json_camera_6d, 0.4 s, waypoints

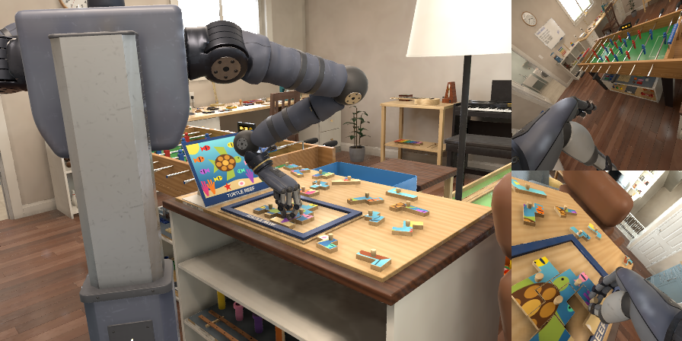R 87 117 1211, 8 97 24, 84 6 -53, 4, tips 15 38 125, 24 57 126, 6 56 126, -10 40 63, -22 39 57. L -577 -237 1357, 5 97 25, 16 24 -96, 96, tips 15 12 123, 21 -106 124, 4 -106 125, -13 -107 122, -28 -104 102. Base. Camera 473, -5 -97 -25
{"right": {"position": [0.087, 0.117, 1.211], "rotation": [0.529, -0.244, 0.813, 0.845, 0.061, -0.531], "gripper": 0.004, "thumb": [0.015, 0.038, 0.125], "index": [0.024, 0.057, 0.126], "middle": [0.006, 0.056, 0.126], "ring": [-0.010, 0.040, 0.063], "little": [-0.022, 0.039, 0.057]}, "left": {"position": [-0.577, -0.237, 1.357], "rotation": [0.986, -0.092, 0.139, 0.158, 0.243, -0.957], "gripper": 0.096, "thumb": [0.015, 0.012, 0.123], "index": [0.021, -0.106, 0.124], "middle": [0.004, -0.106, 0.125], "ring": [-0.013, -0.107, 0.122], "little": [-0.028, -0.104, 0.102]}, "base": [0.000, 0.000, 0.000]}

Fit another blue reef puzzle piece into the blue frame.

{"right": {"position": [0.087, 0.119, 1.211], "rotation": [0.529, -0.244, 0.813, 0.845, 0.062, -0.531], "gripper": 0.000, "thumb": [0.015, 0.040, 0.124], "index": [0.023, 0.055, 0.125], "middle": [0.006, 0.055, 0.125], "ring": [-0.010, 0.040, 0.063], "little": [-0.021, 0.039, 0.057]}, "left": {"position": [-0.577, -0.237, 1.357], "rotation": [0.986, -0.091, 0.140, 0.158, 0.243, -0.957], "gripper": 0.096, "thumb": [0.015, 0.012, 0.123], "index": [0.021, -0.106, 0.124], "middle": [0.004, -0.106, 0.125], "ring": [-0.013, -0.107, 0.122], "little": [-0.028, -0.104, 0.102]}, "base": [0.000, 0.000, 0.000]}
